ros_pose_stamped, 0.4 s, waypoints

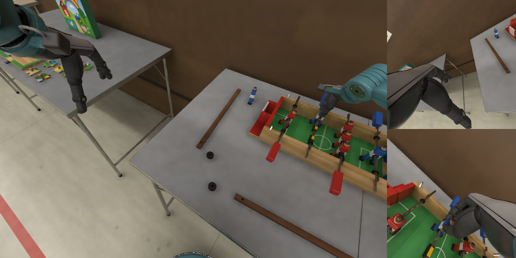R 652 -432 105, 1 1 -100, 88 -48 1, 13, tips 15 32 124, 21 60 125, 5 60 125. L 448 244 319, -3 0 -100, -100 0 3, 96, tips 15 12 123, 21 -106 124, 4 -106 125. Base. Camera 160 6 556, 63 5 -77, 8 -100 0
right_pose: {position: {x: 0.6518, y: -0.4323, z: 0.1052}, orientation: {x: 0.860, y: 0.510, z: 0.008, w: 0.000}}
right_gripper: {position: 0.0129}
right_thumb: {thumb_x: 0.0154, thumb_y: 0.0325, thumb_z: 0.1241}
right_index: {index_x: 0.0209, index_y: 0.0605, index_z: 0.1253}
right_middle: {middle_x: 0.0045, middle_y: 0.0602, middle_z: 0.1254}
left_pose: {position: {x: 0.4476, y: 0.2444, z: 0.3187}, orientation: {x: 0.707, y: -0.707, z: -0.009, w: 0.009}}
left_gripper: {position: 0.0960}
left_thumb: {thumb_x: 0.0152, thumb_y: 0.0120, thumb_z: 0.1231}
left_index: {index_x: 0.0212, index_y: -0.1057, index_z: 0.1242}
left_middle: {middle_x: 0.0041, middle_y: -0.1062, middle_z: 0.1253}
base: {forward: 0.0000, left: 0.0000, turn_left: 0.000}

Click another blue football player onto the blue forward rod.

right_pose: {position: {x: 0.6504, y: -0.4323, z: 0.0953}, orientation: {x: 0.860, y: 0.510, z: 0.007, w: 0.000}}
right_gripper: {position: 0.0000}
right_thumb: {thumb_x: 0.0163, thumb_y: 0.0478, thumb_z: 0.1187}
right_index: {index_x: 0.0204, index_y: 0.0507, index_z: 0.1222}
right_middle: {middle_x: 0.0048, middle_y: 0.0541, middle_z: 0.1228}
left_pose: {position: {x: 0.4476, y: 0.2445, z: 0.3187}, orientation: {x: 0.707, y: -0.707, z: -0.009, w: 0.009}}
base: {forward: -0.0001, left: -0.0002, turn_left: 0.000}
